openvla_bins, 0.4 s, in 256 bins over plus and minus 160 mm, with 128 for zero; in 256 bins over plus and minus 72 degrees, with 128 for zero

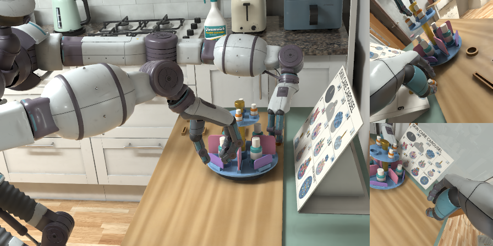R 74 78 1250, 8 90 42, 98 -14 11, 24, tips 21 36 154, 34 79 154, 9 80 154. L 305 38 1683, 6 92 38, 34 -38 86, 24, tips 22 -36 153, 34 -81 155, 9 -80 154. Base. Camera 821, -8 -90 -42

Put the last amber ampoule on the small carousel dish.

128 128 128 128 128 128 50 128 128 128 128 128 128 128 128 128 128 131 130 128 128 128 47 128 126 128 128 130 128 129 129 128 128 128 128
